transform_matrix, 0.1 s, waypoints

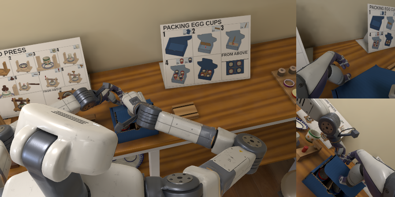R 556 -99 148, 38 7 -92, 83 42 37, 45, tips 15 16 124, 24 76 125, 7 77 125, -10 40 66, -22 39 59. L 681 -61 68, 2 -64 -77, -100 -3 0, 20, tips 15 -29 124, 24 -65 126, 6 -65 125, -10 -40 66, -21 -39 59. Base. Camera -213 -158 1065, 67 -1 -74, -6 -100 -3
right matrix: -0.415 0.829 0.375 0.556 0.904 0.421 0.069 -0.099 -0.101 0.368 -0.924 0.148; gripper: 0.045; thumb: 0.015 0.016 0.124; index: 0.024 0.076 0.125; middle: 0.007 0.077 0.125; ring: -0.010 0.040 0.066; little: -0.022 0.039 0.059
left matrix: 0.021 -1.000 0.021 0.681 -0.766 -0.030 -0.642 -0.061 0.643 -0.002 -0.766 0.068; gripper: 0.020; thumb: 0.015 -0.029 0.124; index: 0.024 -0.065 0.126; middle: 0.006 -0.065 0.125; ring: -0.010 -0.040 0.066; little: -0.021 -0.039 0.059
base: 0.000 0.000 0.000

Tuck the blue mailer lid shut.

right matrix: -0.402 0.772 0.492 0.544 0.911 0.391 0.131 -0.102 -0.091 0.501 -0.861 0.126; gripper: 0.044; thumb: 0.015 0.017 0.124; little: -0.021 0.039 0.059
left matrix: 0.022 -1.000 0.020 0.682 -0.766 -0.030 -0.642 -0.061 0.643 -0.002 -0.766 0.068; gripper: 0.019; ring: -0.010 -0.040 0.065
base: 0.000 0.000 0.001
